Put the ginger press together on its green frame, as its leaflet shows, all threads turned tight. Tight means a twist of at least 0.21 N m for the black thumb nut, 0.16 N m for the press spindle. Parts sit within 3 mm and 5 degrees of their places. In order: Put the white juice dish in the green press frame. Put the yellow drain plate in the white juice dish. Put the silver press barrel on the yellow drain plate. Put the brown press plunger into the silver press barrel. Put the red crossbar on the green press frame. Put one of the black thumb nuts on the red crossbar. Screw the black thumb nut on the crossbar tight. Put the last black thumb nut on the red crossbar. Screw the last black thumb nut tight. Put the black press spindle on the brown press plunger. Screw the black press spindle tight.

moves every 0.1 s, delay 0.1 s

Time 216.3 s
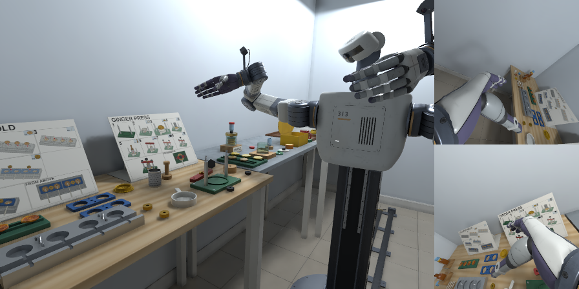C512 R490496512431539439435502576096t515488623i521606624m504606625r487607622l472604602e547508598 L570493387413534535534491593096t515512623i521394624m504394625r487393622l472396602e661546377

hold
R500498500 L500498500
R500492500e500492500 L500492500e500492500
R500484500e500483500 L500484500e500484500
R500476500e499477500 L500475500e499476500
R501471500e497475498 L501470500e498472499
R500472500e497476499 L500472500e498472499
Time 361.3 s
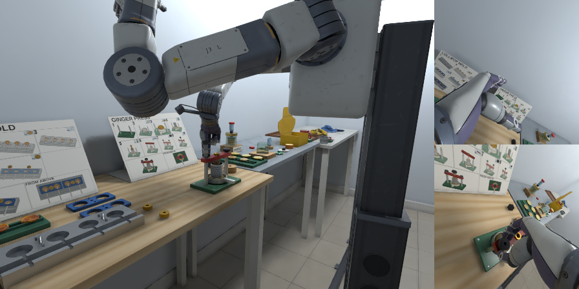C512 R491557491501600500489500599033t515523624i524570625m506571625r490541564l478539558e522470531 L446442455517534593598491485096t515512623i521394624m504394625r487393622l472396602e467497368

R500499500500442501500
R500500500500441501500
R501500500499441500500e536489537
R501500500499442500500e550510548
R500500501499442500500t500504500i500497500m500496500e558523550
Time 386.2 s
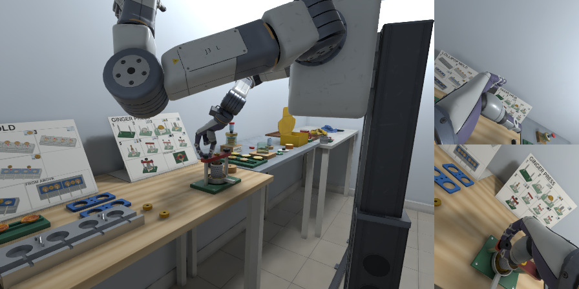C512 R490557490500600499418501557019t512530624i524560625m508568626r490541557l478541551e538480550 L446442455517534593598491485096t515512623i521394624m504394625r487393622l472396602e467498369

R503501504500521500500t510530488r500502499l500501500
R503500504501514499500
hold
Rt511530487i497490496m497479491
hold
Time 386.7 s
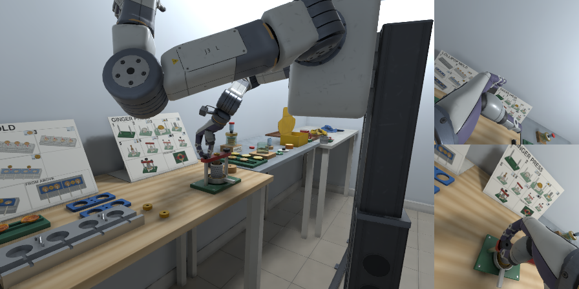C512 R490557490500600500430500571019t512530624i524559624m508568626r490543556l478542551e536483546 L445442455517534593598491485096t515512623i521394624m504394625r487393622l472396602e467498369

Rt511529488m497480491
Rt505514496i499495498m499490497
Rt499500500i501500500m501500500
Rt499498500i500502500m501502500
Rt500496500i499504500m501504500
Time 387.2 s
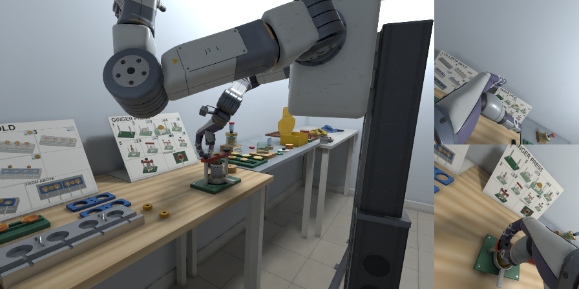C512 R490557490500600500430500571022t512529624i526561625m508569626r490543556l478542551e536483546 L446442455517534593598491485096t515512623i521394624m504394625r487393622l472396602e467498369

R503501503500501500500t501492500i499510500m500507499r500499502l500499502
R502501503t502493500i499511500m499505499r500499504
Rt502496500i498509500m498500499r500497505l501498505
Ri499503500m499497500r500499506l500499503
Rt501500500i500499500r500500504l501498503
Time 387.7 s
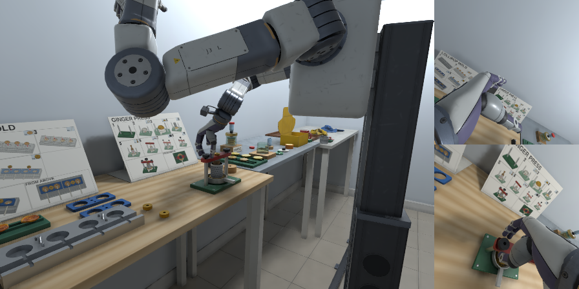C512 R491557491500600500430500572038t514521624i524574625m507574625r490540562l478540555e536483547 L446442456517534593598491485096t515512623i521394624m504394625r487393622l472396602e467498369

Rm500499500r500501503l501498503
Rr500500502l501499503
hold
Rr500499501
Rl500501501
